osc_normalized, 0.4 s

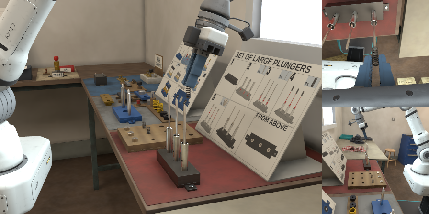R 549 -119 237, -37 -7 -93, 19 -98 0, 11. Camera 403 -899 392, 10 96 -26, 99 -11 -2

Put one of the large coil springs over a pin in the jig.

[-0.037, -0.006, -0.191, 0.000, 0.000, 0.000, 1.00]
